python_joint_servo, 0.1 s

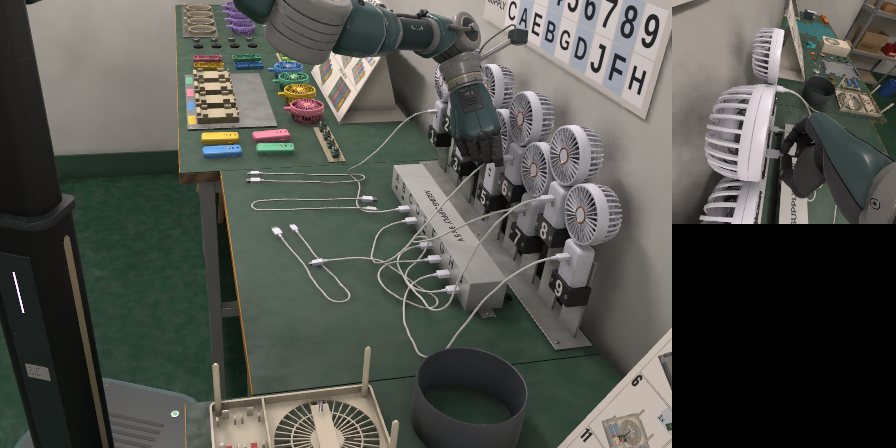R joints -43 59 40 76 34 -90 150, 139 -753 994, 16 -37 -91, -98 -17 -11, 0, tips 12 40 106, 19 52 108, 7 45 63, -10 43 56, -22 42 51. Torso joints 878. Base. Camera -936 -697 1470, 85 17 -51, 22 -97 4
arm.servo_j([-0.749, 1.031, 0.702, 1.323, 0.592, -1.575, 2.619])
arm.gripper.move(0.000)
arm.move_thumb(0.012, 0.040, 0.106)
arm.move_index(0.019, 0.052, 0.108)
arm.move_middle(0.007, 0.045, 0.063)
arm.move_ring(-0.010, 0.043, 0.056)
arm.move_little(-0.022, 0.042, 0.051)
torso.move(0.878)
base.move(0.000, 0.000, 0.000)

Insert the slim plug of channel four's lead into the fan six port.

arm.servo_j([-0.724, 1.053, 0.680, 1.290, 0.598, -1.558, 2.612])
arm.move_thumb(0.021, 0.063, 0.089)
arm.move_index(0.024, 0.029, 0.089)
arm.move_little(-0.022, 0.042, 0.052)
